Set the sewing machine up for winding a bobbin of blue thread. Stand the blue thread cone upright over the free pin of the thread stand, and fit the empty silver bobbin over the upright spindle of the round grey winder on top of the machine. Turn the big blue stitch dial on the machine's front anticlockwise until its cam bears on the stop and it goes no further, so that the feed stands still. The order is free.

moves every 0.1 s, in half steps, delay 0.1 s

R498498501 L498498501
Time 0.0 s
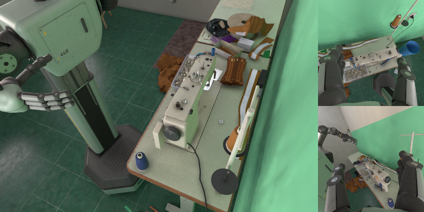C553 R431604355585507552550519415126t500425645i523574647m500574647r477574647e326660332 L524610469547573451429498429126t500576645i523426647m500426647r477426647e462589565

L497504499498500505500t500496500i500504500m500504500r500504500
L497512495496500513500t500492500i500508500m500508500r500508500
L495522487493498526500t500490500i500510500m500510500r500510500
R499500503 L494532480490498537500t500489500i500510500m500510500r500510500
L492542475488498547500t500491500i500510500m500510500r500510500
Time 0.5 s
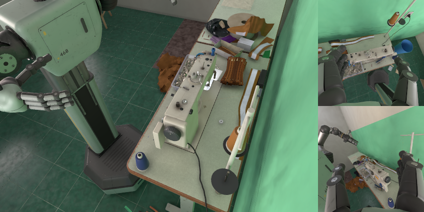C553 R430604355585507552550520415126t500425645i523574647m500574647r477574647e326660332 L523614466534578447432481429112t500566645i523437647m500437647r477437647e467589564

L489550470489496557500t500492500i500511500m500511500r500511500
L483560464491494561500t500494500i500511500m500511500r500511500
L479568459492494563500t500494500i500511500m500511500r500511500
L472576456494494562500t500494500i500511500m500511500r500511500
L470580455497492560500t500493499i500511500m500511500r500511500
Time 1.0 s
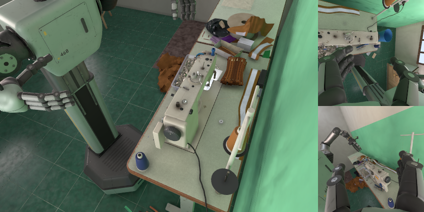C553 R431604355585507552550520415126t500425645i523574647m500574647r477574647e326660332 L518632455490580441458443430086t500556646i523452647m500452647r477452647e484595558

L464584453501490558500t500492499i500512500m500512500r500512500
L462590452500488556500t500491500i500505500m500505500r500505500
L459592451501484554500t500490500i500505500m500505500r500505500
L454592454502482555500t500490500
L453592457499478555500t500490500
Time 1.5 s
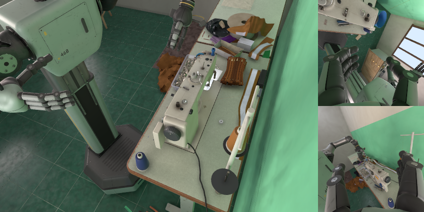C553 R431604355585507552550520415126t500425645i523574647m500574647r477574647e326660332 L508657442457565437503432427064t500545645i523463647m500463647r477463647e496605552

L454592459499472555500t500494499i500506499m500506499r500506499
L453590461501466554500t500500499i500501500m500501500r500501500
L453586466502462555500t500498500
L453584470500456556500t500498500
L457582473500452556500
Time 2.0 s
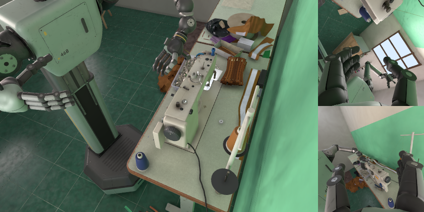C553 R431604355585507552550520415126t500425645i523574647m500574647r477574647e326660332 L496681431452540422558448437057t500539645i523465647m500465647r477465647e501614549

L458578475503452557500
L461576477503450557500
L467572479503450557500
L472570481502450560500
L476568481502450560500
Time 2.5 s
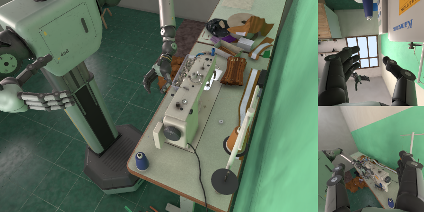C553 R431604355585507552550520415126t500425645i523574647m500574647r477574647e326660332 L487702424474520405596493473056t500538645i523465647m500465647r477465647e502631545

L478566480502450560500e489592474
L483566480500450561500
L489564479496450558500
L492564480494448557500
L493560479491448556500
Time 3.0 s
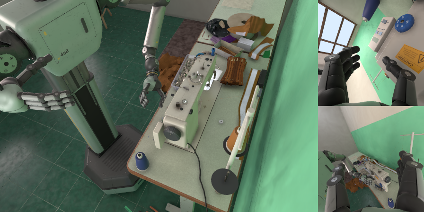C553 R431604355585507552550520415126t500425645i523574647m500574647r477574647e326660332 L484720418511513401587547516056t500538645i523465647m500465647r477465647e495657538

L493560479488448556500
L498558479487448554500
L499554480486448550500
L498552479483446549500e410582452
L499550480482448548500
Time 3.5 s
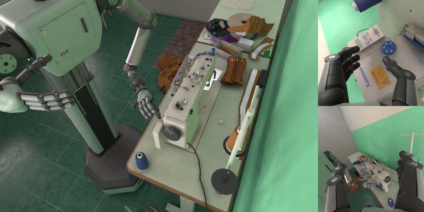C553 R430604355585507552550520415126t500425645i523574647m500574647r477574647e326660332 L484736413549515414539584537056t500538645i523465647m500465647r477465647e473683528

L501544481481450541500
L501536484484456535500
L499528489488464529500
L499522494490472521500
L499516498494482514500
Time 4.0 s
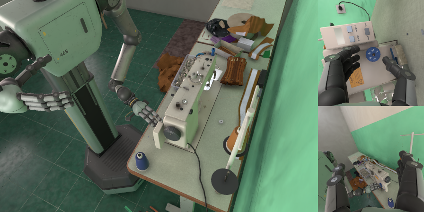C553 R430604355585507552550520415126t500425645i523574647m500574647r477574647e326660332 L484746409572523435498595531056t500538645i523465647m500465647r477465647e452694515

L500508500496490509500
hold
hold
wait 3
L499498503
hold
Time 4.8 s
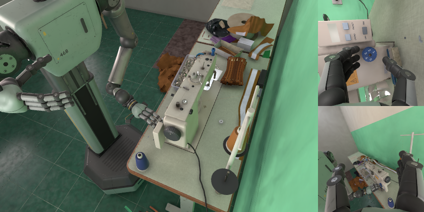C553 R430604355585507552550520415126t500425645i523574647m500574647r477574647e326660332 L484747409574524438493595529056t500538645i523465647m500465647r477465647e450695514

hold
L510500497496492497500
L520502492495484496500
L527504486496480493500e452516455
L530504484495478491500e439516448
L527504486496478493500e447512446
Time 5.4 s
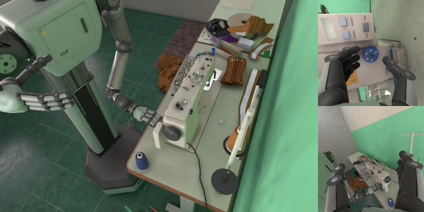C553 R430604355585507552550520415126t500425645i523574647m500574647r477574647e326660332 L490748406583518448494597525056t500538645i523465647m500465647r477465647e441698505

L523502488495482496500e461508451
L517502493496486497500e472504463
L512502498498490496500e477504474
L506500499e488502486
Lr500499500
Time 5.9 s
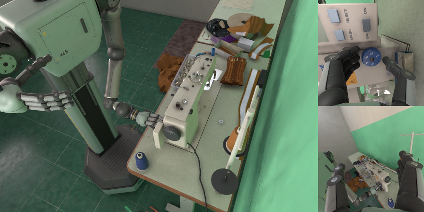C553 R430604355585507552550520415126t500425645i523574647m500574647r477574647e326660332 L494748404589514457496598522056t500538645i523465647m500465647r477465647e433700496

Lm500499500
hold
Lt500498500i500502500m500502500r500501500
L505500502497500495500t500495500i500505500m500505500r500505500
L507500501495500491500e488500486
L504500500t500495500i500505500m500505500r500505500
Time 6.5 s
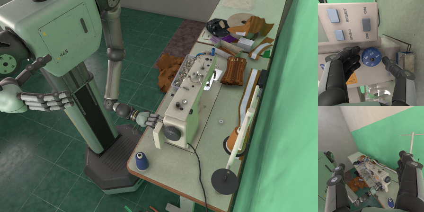C553 R430604355585507552550520415126t500425645i523574647m500574647r477574647e326660332 L494748404590509457499598520050t500535645i523468647m500467646r477468646e432700494

Lt500501500i500506500m500505500r500505500
Lt500501500i500506500m500505500r500505500
Li500506500m500499500r500505500
Li500506500m500499500r500505500
Li500506500r500504500
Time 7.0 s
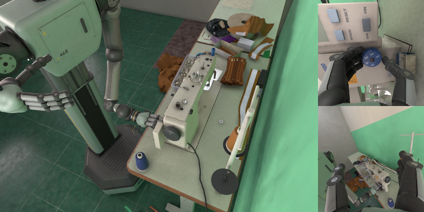C553 R430604355585507552550520415126t500425645i523574647m500574647r477574647e326660332 L494748404590509457500598520049t500536645i523476647m500469646r477475646e432700494

Li500506500r500504500
Li500506500r500504500
Li500501499r500504500
Li500500499r500504500
L501500502497500499500r500504500
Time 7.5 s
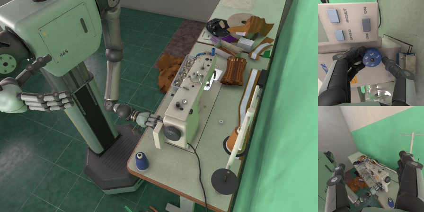C553 R430604355585507552550520415126t500425645i523574647m500574647r477574647e326660332 L494748404590509457500598520049t500536645i523479647m500469646r477480646e432700494

L504500503485498506500r500501500e482498500
L504500503472496515500t500488498i500507498m500505499r500505498
L502498504454496524500t500477494i500512496m500512498r500511496
L504498503437494531500t500468489i500517494m500517496r500516494
L504498503425492534500
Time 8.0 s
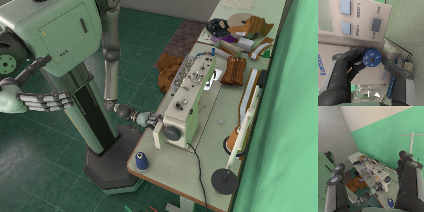C553 R430604355585507552550520415126t500425645i523574647m500574647r477574647e326660332 L494749404590509456484598486045t500533644i523481646m500471646r477481646e427699494

L502498504424490535500t500469489i500516495m500517496r500516494
L504498503423490538500
L504496503423490538500
L504496503420490537500t500470490r500517494
L504496503422490536500
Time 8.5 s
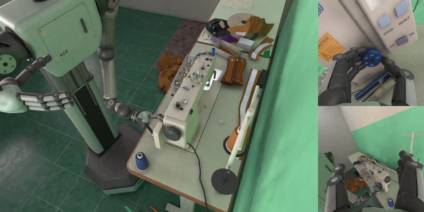C553 R430604355585507552550520415126t500425645i523574647m500574647r477574647e326660332 L494749404589509456458554427045t500533644i523481646m500471646r477481647e419697494

L504496503420488537500
L505494502423488538500e473492487
L505494502423488538500
L505494502420488537500e480494488
L506494503426488536500m500519495r500519492
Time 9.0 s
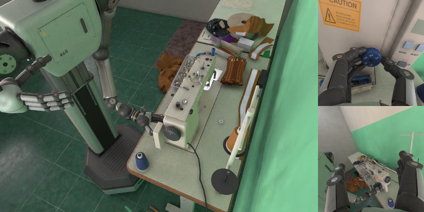C553 R430604355585507552550520415126t500425645i523574647m500574647r477574647e326660332 L494749404589509455458475413045t500532644i523480646m500470647r477480648e412695493

R500498504 L506492503430488534500e487496489
L506492503436488533500e495498491
L506494503447488528500e496500493
L506494503456490523500t500473491i500518493m500521493r500521491
L507494505465492520500e495498494
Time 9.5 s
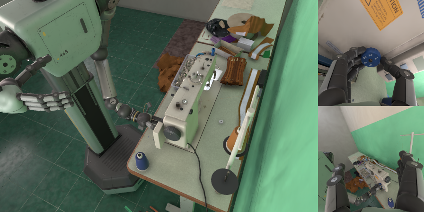C553 R430604355585507552550520415126t500425645i523574647m500574647r477574647e326660332 L493749403589507455476424440044t500530643i523479647m500468648r477479648e410695492

L507494505474492516500e498498496
L505494506481494512500t500474493i500519493e501500497
Le502500499
L505494504495496507500
Lt500474492i500516494r500523490
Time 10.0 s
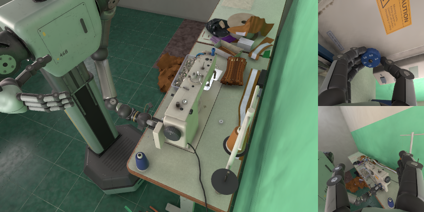C553 R430604355585507552550520415126t500425645i523574647m500574647r477574647e326660332 L494749404589508455483415451044t500531643i523481647m500469647r477478648e411695492

L505494504497496504500
hold
hold
R502504504508496507500t500501500i500499500m500499500r500499500 Lt500480495i500512496m500516495r500518493
R505514502516492514500t500505500i500495500m500495500r500495500 Lt500493499i500504499m500505499r500506498
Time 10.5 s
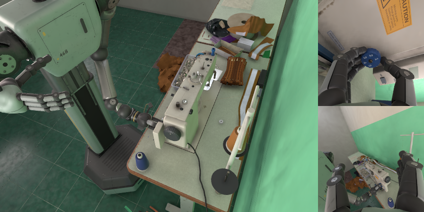C553 R430604355584507553550523417126t500425645i523573647m500573647r477573647e326660332 L494749404589508456483415451044t500531643i523481647m500469647r477478647e411695492

R510524497527488522500t500508500i500492500m500492500r500492500 Lt500501500i500499500m500499500r500499500
R512534494537486533500t500510500i500490500m500490500r500490500
R515546490547486543500t500510499i500490499m500490499r500490499 Lt500501500i500499500
R518558491552486552500t500508500i500489500m500489500r500489500 Lt500501500i500499500m500499500r500501500
R520570494552490561500t500507500i500489500m500489500r500489500 Lt500503500i500497499m500498499r500498499
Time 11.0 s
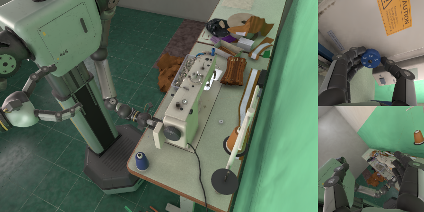C553 R434616352573512567544567441104t500438645i523559647m500559647r477559647e325655329 L494749404590508456485414452048t500533643i523479647m500467648r477475648e411694492

R521574498548498563500t500506500i500489500m500489500r500489500 L504496503501500502500t500508501i500491499m500494499r500493499
R523580501546506566500t500507500i500489500m500489500r500489500 L502496504504500507500t500512501i500486499r500488498
R522586504540510567500t500507500i500491500m500491500r500491500 L500494504506500512500t500513502i500487500m500497500r500487499
R522592507535516567500t500508499i500495500m500495500r500495500 L498494505508504511500t500513502m500501500r500493500
R522594509532520567500t500509499i500497500m500497500r500497500e510498493 L495492507506510508500t500511501r500498500
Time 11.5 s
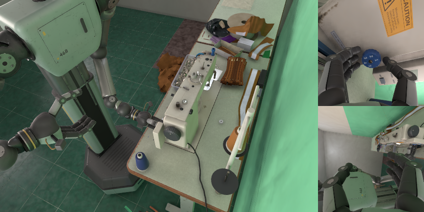C553 R439639352566525571488596476081t500446646i523545647m500545647r477545647e325649326 L493748405588516456490415449061t500541644i523465646m500462647r477463646e410694496

R522594509529524564500i500500499m500500499r500500499 L489490513505518506500t500510501m500502500r500501500
R522594511527528560500t500505501i500495500m500495500r500495500 L484488522506522508500t500503500
R521598514526534559500t500499500i500499500m500499500r500499500 L481480528506526511500t500495500
R520598517523536558500t500502500 L479468533506528511500t500492500r500501500
R519600515522538556500t500504500i500499500m500499500r500499500 L485444540505518506500t500492500e523470592
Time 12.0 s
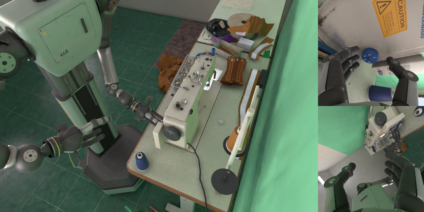C553 R445667355564545563436576512073t500452645i523542647m500542647r477542647e329653325 L489744410576526440487416447064t500545645i523464646m500463647r477463647e414690516

R518600513522540552500t500513499i500494500m500494500r500494500 L492422545t500494500
R518602513521544550500t500502500i500501500m500501500r500501500 L498414544500502500500t500495500
R516602514520546548500i500502500m500502500r500502500 L503416541
R517600516517550545500e523548522 L507426535
R516600519516552544500t500498500e525552527 L507438530
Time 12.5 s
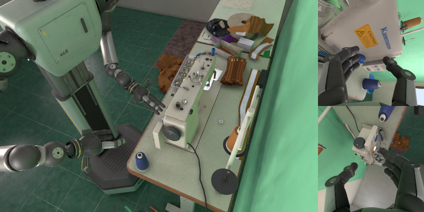C553 R450695357562563547424535554069t500456645i523542647m500542647r477542647e334663330 L488723420573528438487417446057t500538645i523464646m500463647r477464647e415680533

R515598517514552540500 L505454522
R513600516511552539500 L504468516
R510590515508550537500 L502484508
R509580513503546532500
R508568511500538527500
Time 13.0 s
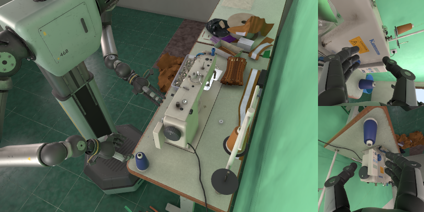C553 R454721361554580527451505587070t500456645i523543647m500543647r477543647e343675337 L489716423574528438486417446057t500538645i523464646m500463647r477464647e415677537

R506552511498530522500
R502538508498522517500
R501524506498514510500
R500512504498506505500
hold
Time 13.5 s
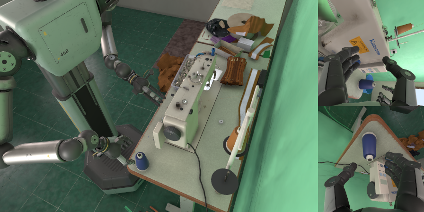C553 R455731362547586517467500594070t500456645i523543647m500543647r477543647e349680340 L489716423574528438486417446057t500538645i523464646m500463647r477464647e415677537

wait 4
R497498504
hold
hold
hold
R508508503
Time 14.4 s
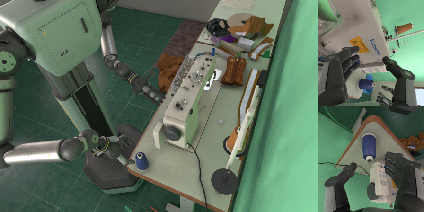C553 R455731363547587516467500594070t500456645i523543647m500543647r477543647e349680340 L489716423574528438486417446057t500538645i523464646m500463647r477464647e415677537

R517520502
R525536505 L499500503
R530548505
R523556506
R516556505
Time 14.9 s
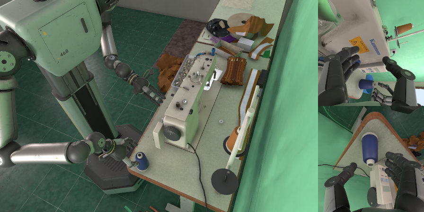C553 R461740363547587517467500594070t500456645i523543647m500543647r477543647e353684344 L489716423574528438486417446057t500538645i523464646m500463647r477464647e415677537

R512548505e502516526
R507540505e500514522
R505530504
R502518504
R501508502
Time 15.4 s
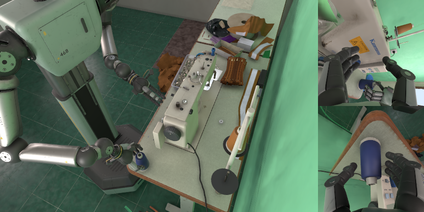C553 R463752364547587517467500594070t500456645i523543647m500543647r477543647e354687349 L489716423574528438486417446057t500538645i523464646m500463647r477464647e415677537

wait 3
Rt500503500i500496500m500496500r500496500
Rt500505500i500495500m500495500r500495500
Ri500495500m500495500r500495500
Rt500505500i500495500m500495500r500495500
Rt500505500i500495500m500495500r500495500
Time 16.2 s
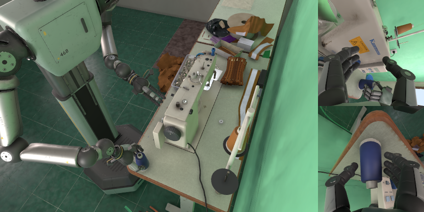C553 R463752364547587516467500594060t500460645i523538647m500538647r477538647e354687349 L489716423574528438486417446057t500538645i523464646m500463647r477464647e415677537

Rt500505500i500495500m500495500r500495500
Rt500505500i500495500m500495500r500495500
Rt500505500i500495500m500495500r500495500
Rt500505500i500495500m500495500r500495500
Rt500505500i500495500m500499500r500495500
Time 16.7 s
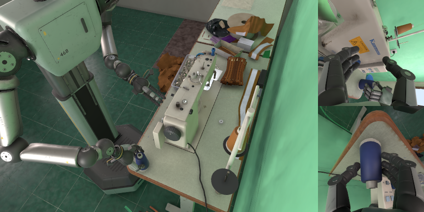C553 R463752364547587516467500594049t500466645i523531647m500532647r477531647e354687349 L489716423574528438486417446057t500538645i523464646m500463647r477464647e415677537

Rt500500499i500495500r500495500
Ri500495500r500495500
Ri500495500r500495500
Ri500495500r500495500
Ri500500499r500495500
Rt500500501i500499500r500499500
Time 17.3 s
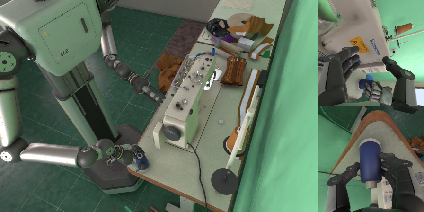C553 R463752364547587516467500594050t500465645i523525647m500532647r477524647e354687349 L489716423574528438486417446057t500538645i523464646m500463647r477464647e415677537

Rt500506499i500497499m500497499r500499499
Rt500511498i500494499m500495499r500496498
Rt500514497i500493498m500493499r500494498
hold
Rt500513497i500492498m500493499r500493498
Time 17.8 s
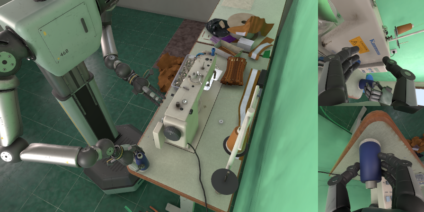C553 R463752364547587516467500594046t500467644i523524646m500530646r477523646e354687349 L489716423574528438486417446057t500538645i523464646m500463647r477464647e415677537

hold
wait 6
R497480504
R499460503
R511440492499512498500
R526430480497528499500
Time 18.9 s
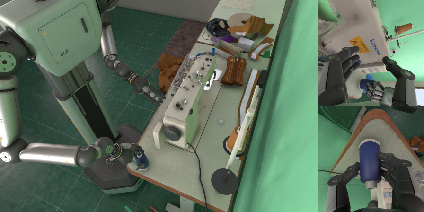C553 R464747364547587516468500595046t500467644i523524646m500530646r477523646e354686347 L489716423574528438486417446057t500538645i523464646m500463647r477464647e415677537

R542430469497546499500
R558432456498562496500
R565436451497568495500e564520528
R565436448499568494500e578522536
R567434447499566494500e593518540
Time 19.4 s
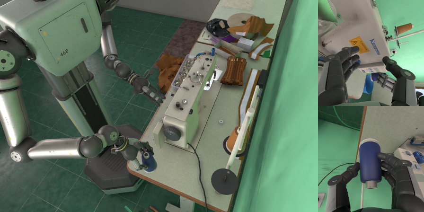C553 R478729352551585489518502598046t500467644i523524646m500530646r477523646e370690352 L489716423574528438486417446057t500538645i523464646m500463647r477464647e415677537

R569426442499562494500e606510544
R570418439500552496500e617500552
R571412438501542497500
R568406440501530502500
R563400440501522502500
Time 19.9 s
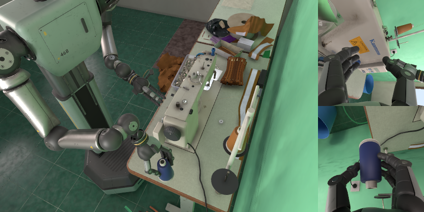C553 R497708335543584466563500578046t500467644i523524646m500530646r477523646e401688365 L489716423574528438486417446057t500538645i523464646m500463647r477464647e415677537

R562396441501510502500
R559394440500500504500
R557392445498488505500
R557390450497476506500
R561390457497462508500
